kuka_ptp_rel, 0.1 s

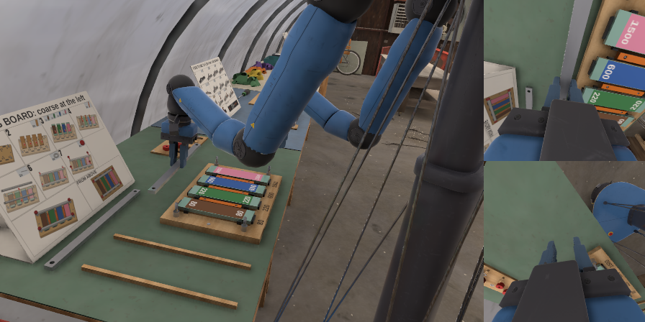R joints 0 9 105 0 -113 92, 481 -215 94, 1 0 -100, -100 3 -1, 36. L joints -6 20 88 0 -107 -53, 552 169 84, 1 0 -100, -85 -52 -1, 19. Torso joints 709. Base. Camera -268 808 530, 61 -69 -38, -72 -69 9

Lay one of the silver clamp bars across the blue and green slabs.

R: PTP_REL {A1 -0.03, A2 0.07, A3 -0.13, A4 -0.01, A5 0.04, A6 0.02}
L: PTP_REL {A1 -1.34, A2 -2.58, A3 3.99, A4 -0.05, A5 -1.30, A6 0.89}
L: GRIP(0.0)
